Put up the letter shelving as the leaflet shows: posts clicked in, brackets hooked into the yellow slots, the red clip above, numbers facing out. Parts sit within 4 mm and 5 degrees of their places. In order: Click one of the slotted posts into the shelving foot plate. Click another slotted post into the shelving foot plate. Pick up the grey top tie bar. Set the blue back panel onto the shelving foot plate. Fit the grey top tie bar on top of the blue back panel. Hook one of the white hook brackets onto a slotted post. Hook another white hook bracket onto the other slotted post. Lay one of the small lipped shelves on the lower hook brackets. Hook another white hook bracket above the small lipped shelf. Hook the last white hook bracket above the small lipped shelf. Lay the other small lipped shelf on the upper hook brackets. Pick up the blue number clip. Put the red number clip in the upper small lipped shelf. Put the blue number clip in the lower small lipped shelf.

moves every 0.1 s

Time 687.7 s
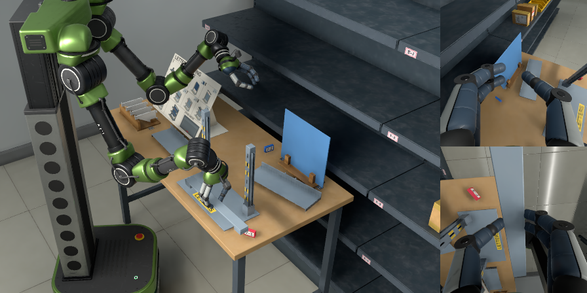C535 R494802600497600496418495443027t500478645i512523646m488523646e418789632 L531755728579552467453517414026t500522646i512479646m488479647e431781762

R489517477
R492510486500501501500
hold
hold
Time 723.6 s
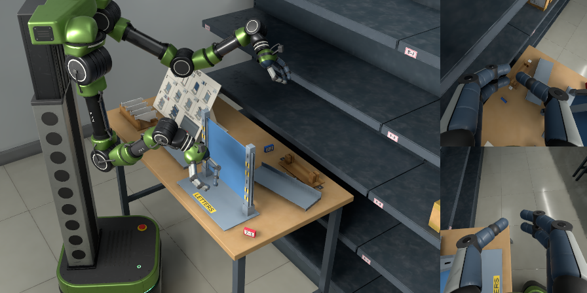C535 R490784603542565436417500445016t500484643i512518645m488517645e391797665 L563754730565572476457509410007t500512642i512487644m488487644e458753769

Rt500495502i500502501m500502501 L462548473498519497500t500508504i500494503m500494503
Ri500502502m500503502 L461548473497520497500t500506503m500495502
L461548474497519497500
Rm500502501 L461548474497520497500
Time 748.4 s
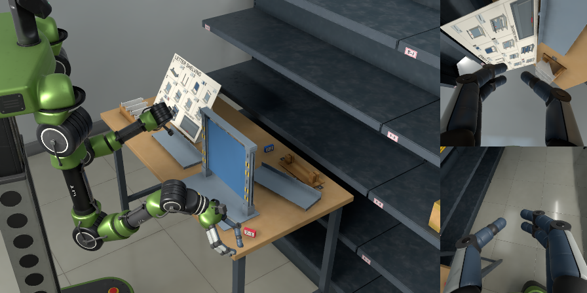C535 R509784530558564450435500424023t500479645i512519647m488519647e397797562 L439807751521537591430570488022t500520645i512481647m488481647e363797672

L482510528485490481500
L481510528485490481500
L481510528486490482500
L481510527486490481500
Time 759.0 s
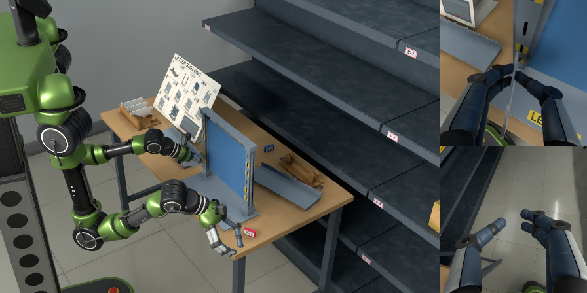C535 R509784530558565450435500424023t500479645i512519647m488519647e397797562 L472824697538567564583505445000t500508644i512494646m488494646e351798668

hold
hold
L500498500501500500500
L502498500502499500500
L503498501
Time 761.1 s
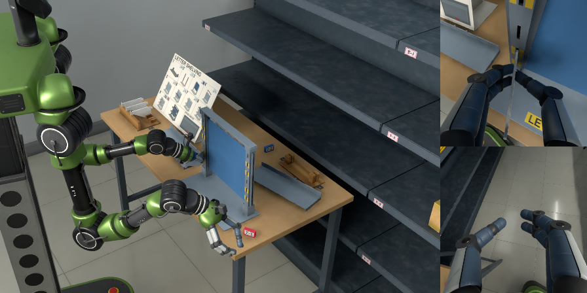C535 R509784530558564450435500424023t500479645i512519647m488519647e397797562 L474824696538566565583507445000t500508644i512494646m488494646e353798669

L496500504501513501500
L494500507501518501500i500522488
L493500510502521501500
L494499511502520501500
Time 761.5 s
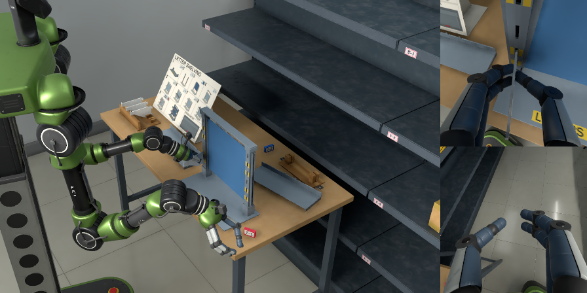C535 R509784530558564450435500424023t500479645i512519647m488519647e397797562 L473824698547566559573508432000t500508644i512494646m488495646e349798668

L496498508502514501500
hold
hold
hold
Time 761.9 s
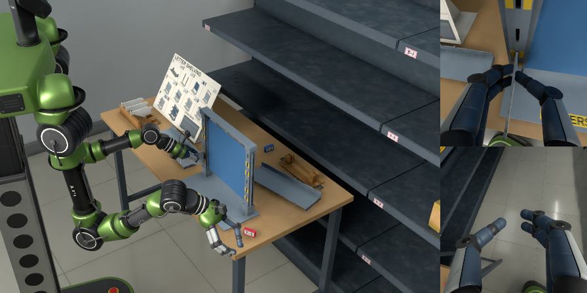C535 R509784530558565450435500424023t500479645i512519647m488519647e397797562 L473824700553565554564510424000t500508644i512494646m488495646e347798667

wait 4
L499500501
hold
hold
hold
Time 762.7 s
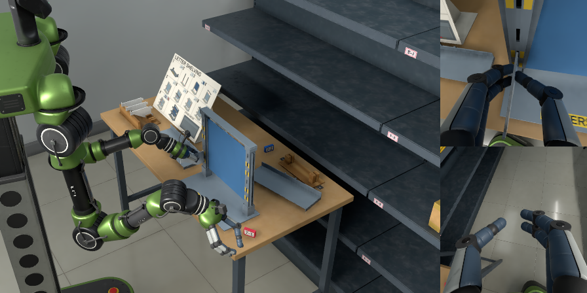C535 R509784530558564450435500424023t500479645i512519647m488519647e397797562 L473824700553565554564510424000t500508644i512494646m488495646e347798667

L498500500
L498501501
L499502501499500501500
L500502502
L502501502499500501500
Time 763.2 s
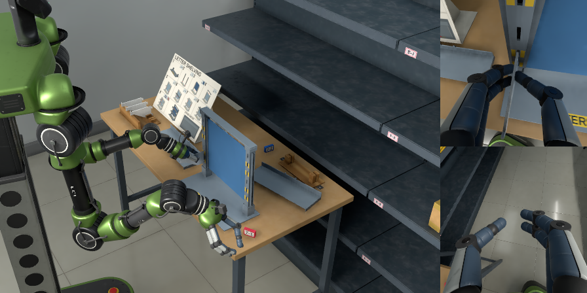C535 R509784530558564450435500424023t500479645i512519647m488519647e397797562 L473825700553566553564510424000t500508644i512494646m488495646e348798667

L504501503
L503502503
L501504502
L500506501500500499500t500477487i500523487m500523487
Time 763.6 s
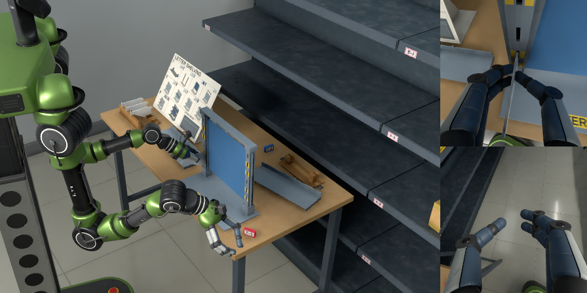C535 R509784530558564450435500424023t500479645i512519647m488519647e397797562 L473825701553566553564510424000t500508644i512494646m488495646e349798668

L498507500501500499500
L496504498
L495500497501500499500
L495499498
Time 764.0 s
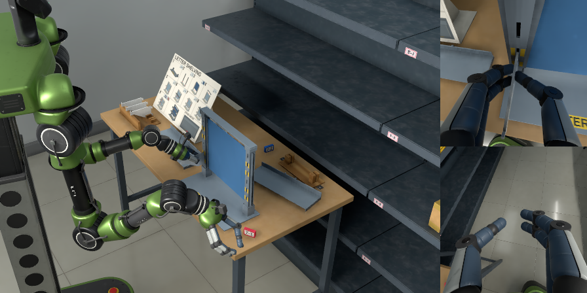C535 R509784530558565450435499424023t500479645i512519647m488519647e397797562 L473826700554565554564510424000t500508644i512494646m488495646e348798667

L495499498
hold
hold
L498500499t500482491i500517491m500518491
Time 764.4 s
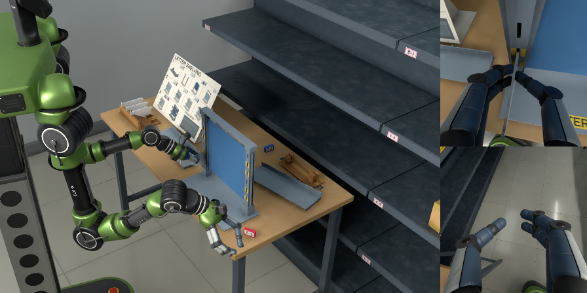C535 R509784530558565450435499424023t500479645i512519647m488519647e397797562 L473826701554565554564510424000t500509644i512494646m488495646e347798667

L499499499t500494497i500506497m500506497
L495496497t500501500i500499500m500499500
L490492494t500502500i500498500m500498500
L485487490t500502500i500497500m500497500
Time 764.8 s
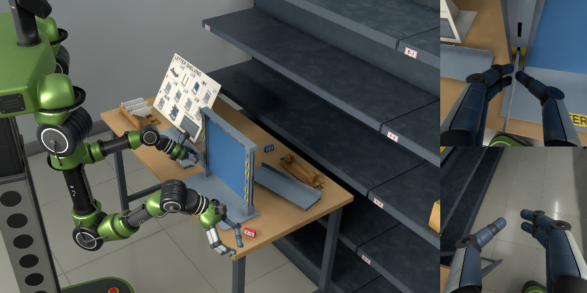C535 R509784530558564450435500424023t500479645i512519647m488519647e397797562 L471825700554565554564510424002t500512645i512492646m488492647e346797667

L482482488t500503500i500496500m500496500
L482480488t500511500i500488500m500488500
L484481490t500509500
L489487493
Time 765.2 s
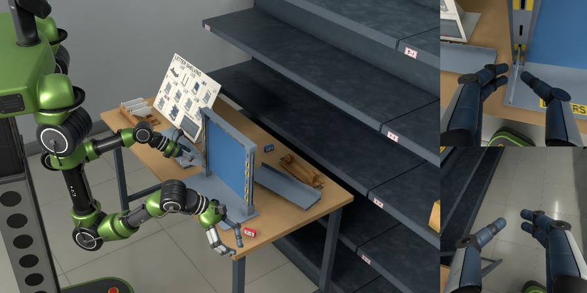C535 R509784530558564450435500424023t500479645i512519647m488519647e397797562 L466819696554565554564510424021t500520645i512482646m488482647e341797667

Lm500496500
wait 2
Li500499500
hold
L497498504t500499500i500501500m500502500
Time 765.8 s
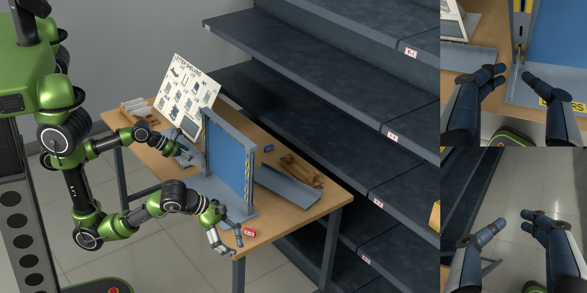C535 R509784530558564450435500424023t500479645i512519647m488519647e397797562 L465818695554565554564510424024t500521645i512480646m488480647e340797667

L494495511t500494498i500505498m500506498
L489492521499499501500t500498500i500502500m500502500
L484489531t500493498i500506499m500506498
L478488541499499502500t500502501i500498501m500498501
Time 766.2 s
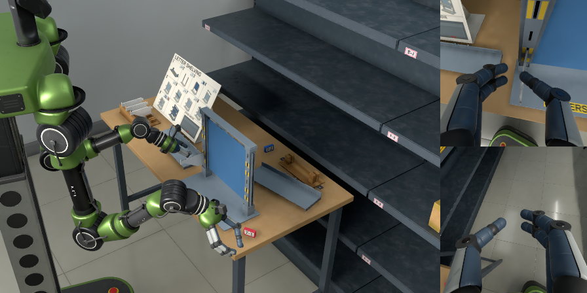C535 R509784530558564450435500424023t500479645i512519647m488519647e397797562 L463816701553566553564510424017t500517644i512483646m488484646e340797665

L473491550499499502500i500498501m500497501
L469495557499499503500t500504502
L468501560498499503500
L467506561498499503500
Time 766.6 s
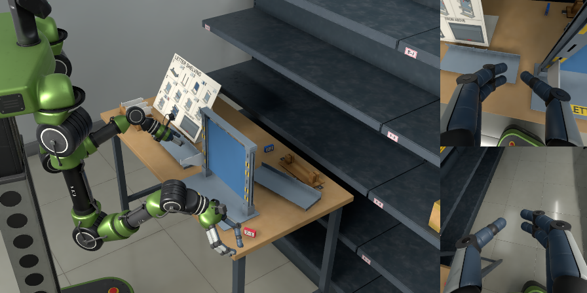C535 R509784530558564450435500424023t500479645i512519647m488519647e397797562 L454814718551568553564511424021t500520645i512481647m488481647e341797662

L466509561498499503500
L466510561499499503500
L465509561499499503500
L465508561499499503500
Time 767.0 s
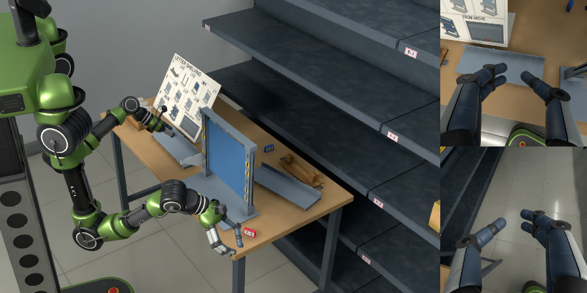C535 R509784530558565450435500424023t500479645i512519647m488519647e397797562 L444818737548571551564511424022t500520646i512481647m488481647e347797662

L465507561499500503500
L465507561
L464508561499500502500
L464508560499500502500
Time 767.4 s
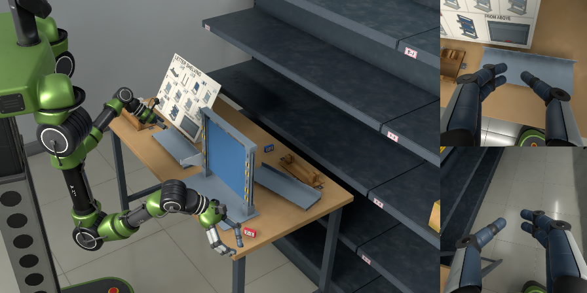C535 R509784530558564450435500424023t500479645i512519647m488519647e397797562 L433820757547573550564511424022t500520646i512481647m488481647e354798670

L463509560499500502500
L463509559499500502500
L462508559498500502500
L462507559498500502500
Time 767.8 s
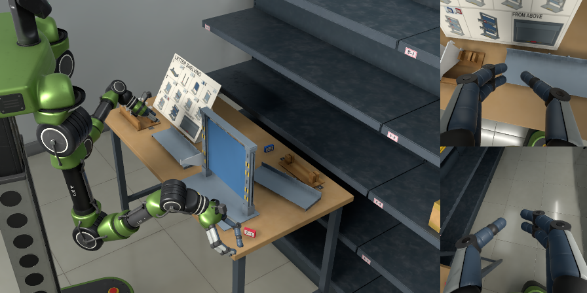C535 R509784530558564450435500424023t500479645i512519647m488519647e397797562 L422823777546574549563511423022t500520646i512481647m488481647e358797683

L461506559498500502500
L462506559499500502500
L462506559499500502500
L464507557499500502500
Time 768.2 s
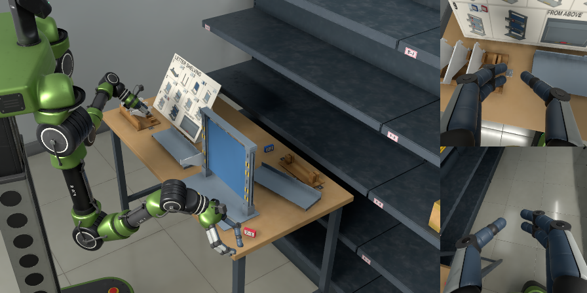C535 R509784530558564450435500424023t500479645i512519647m488519647e397797562 L410826796545576547562511423022t500520646i512481647m488481647e359793699

L465508553499500502500
L469509547499500502500
L473509540499500502500
L480510532
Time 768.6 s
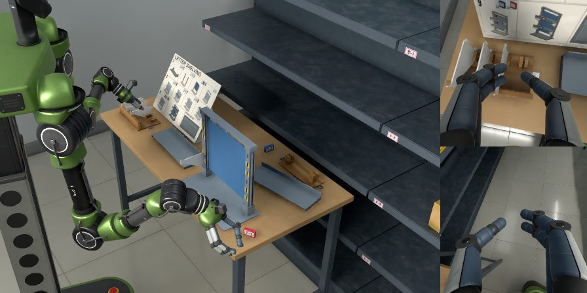C535 R509783530558564450435499424023t500479645i512519647m488519647e397797562 L400829812544577546562511422022t500520646i512481647m488481647e357786715

L489512524
L496511516
hold
hold
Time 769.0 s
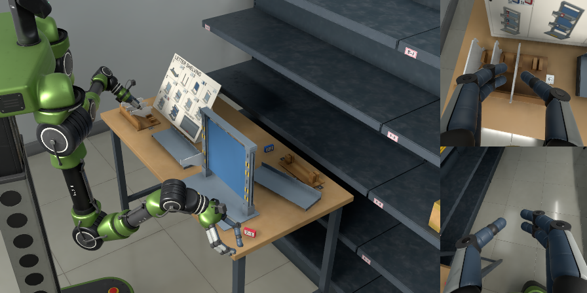C535 R509783530558564450435499424023t500479645i512519647m488519647e397797562 L397833819543578545562511422022t500520646i512481647m488481647e357781722

hold
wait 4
L500499498
hold
hold
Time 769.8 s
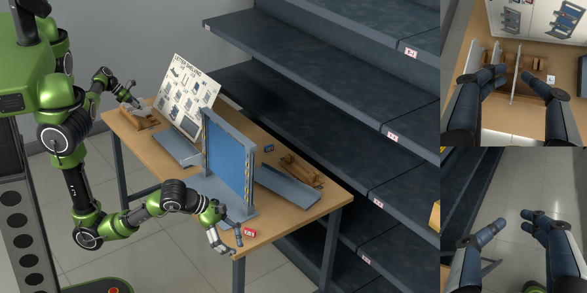C535 R509783530558564450435499424023t500479645i512519647m488519647e397797562 L397833819543578546562511422022t500520646i512481647m488481647e357781721

hold
L505505501
L510511504
L514516507
L514518507499500500500
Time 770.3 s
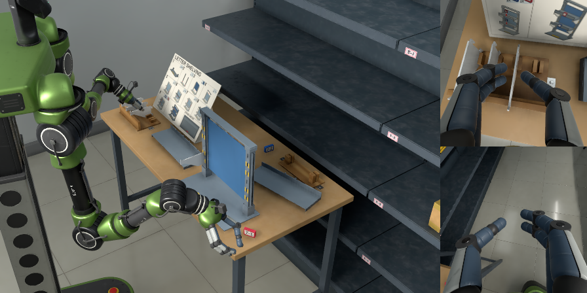C535 R509783530558564450435499424023t500479645i512519647m488519647e397797562 L400836820543578546562511422022t500520646i512481647m488481647e358780723

L511515507
L508511505
L504506502
hold
